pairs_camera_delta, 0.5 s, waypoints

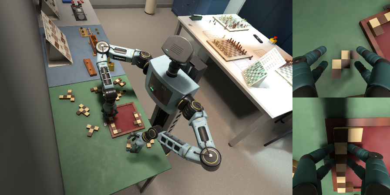R -257 118 1241, -18 63 76, 90 -20 38, 21, tips 19 -19 130, 19 18 130, -19 18 131, -19 -19 131. L -96 294 1100, -67 47 57, 0 -77 64, 61, tips 19 39 131, 19 -38 131, -19 -38 131, -19 38 131. Base. Camera 1101, 18 -62 -76

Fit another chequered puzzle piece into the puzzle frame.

R: position x=-3 y=+3 z=+4 rotation rx=+0.0 ry=+0.1 rz=+0.2 grip=-15 thumb thumb_x=+0 thumb_y=+4 thumb_z=-1 index index_x=+0 index_y=-9 index_z=-3 middle middle_x=+0 middle_y=-8 middle_z=-3 ring ring_x=+0 ring_y=+9 ring_z=-3 | L: position x=+0 y=+0 z=+0 grip=+1 thumb thumb_x=+0 thumb_y=+0 thumb_z=+0 index index_x=+0 index_y=-1 index_z=+0 middle middle_x=+0 middle_y=-1 middle_z=+0 ring ring_x=+0 ring_y=+1 ring_z=+0 | base forward=+0 left=+0 turn_left=+0.0
